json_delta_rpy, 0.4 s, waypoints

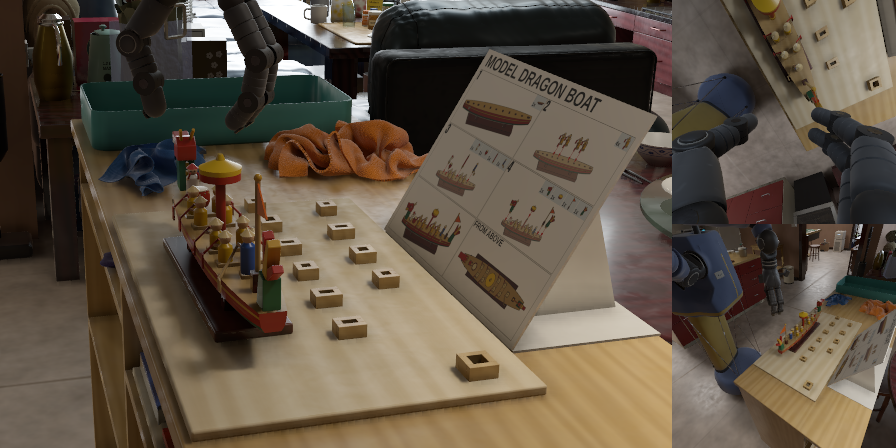R 600 -317 287, -4 1 -100, 60 -80 -3, 69, tips 0 -47 177, 15 45 178, -15 45 178. Camera 41 -1227 525, 60 73 -32, 78 -62 2

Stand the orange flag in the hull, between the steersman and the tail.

{"done": true}
